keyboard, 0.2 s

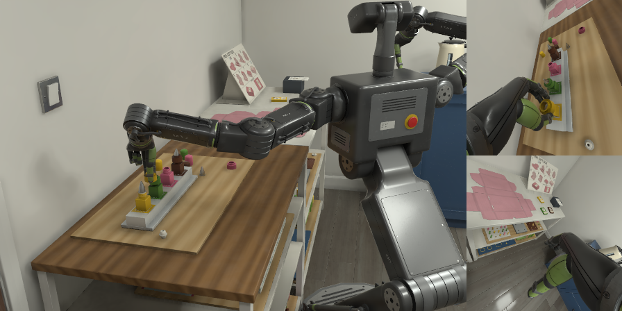R 613 393 1925, 0 100 0, -34 0 94, 96, tips 15 -12 123, 21 106 124, 4 106 125, -13 107 122, -28 104 102. L -250 545 1259, 0 100 0, 20 0 -98, 27, tips 15 -26 124, 24 -67 125, 6 -68 125, -10 -42 56, -22 -42 51. Base. Camera 707, -1 36 93, 100 3 0

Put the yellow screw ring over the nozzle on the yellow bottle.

L> a4 r3 w2 q17 x15
